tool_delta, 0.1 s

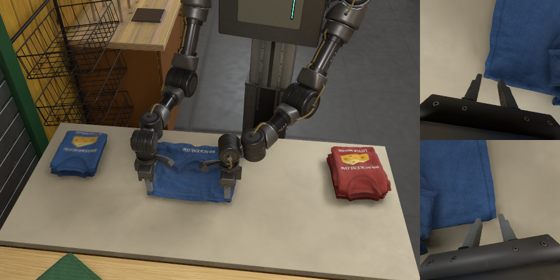R -216 1148 977, 0 100 0, -11 0 -99, 36. L 56 1149 945, 0 100 0, 11 0 99, 36. Base. Camera 1205, 0 69 72, 100 0 0

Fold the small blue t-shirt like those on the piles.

R500500502 L500500502
